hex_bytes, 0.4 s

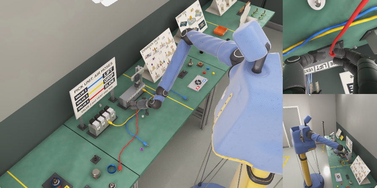R -59 1654 1524, -61 59 53, -78 -32 -54, 18, tips 0 -21 158, 15 19 160, -15 19 160. Camera 1699, 0 71 70, 100 0 0

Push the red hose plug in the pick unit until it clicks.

7FD8007F87FE7DA80EE19800800800800800800800800800
